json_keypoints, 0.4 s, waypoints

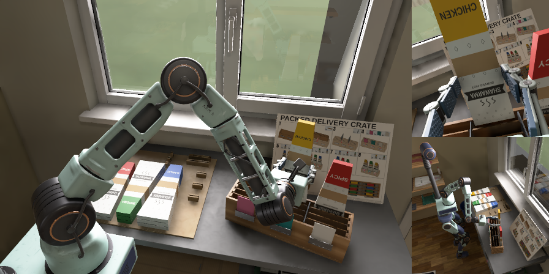R 432 -498 253, 93 -25 -26, -26 -97 0, 74. Base. Camera -342 -384 846, 82 18 -55, 21 -98 -1
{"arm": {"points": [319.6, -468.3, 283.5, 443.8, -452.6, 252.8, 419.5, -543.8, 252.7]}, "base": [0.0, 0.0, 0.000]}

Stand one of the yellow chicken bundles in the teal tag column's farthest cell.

{"arm": {"points": [320.2, -467.9, 215.0, 444.0, -453.9, 184.2, 420.6, -541.8, 184.1]}, "base": [0.0, 0.1, 0.000]}
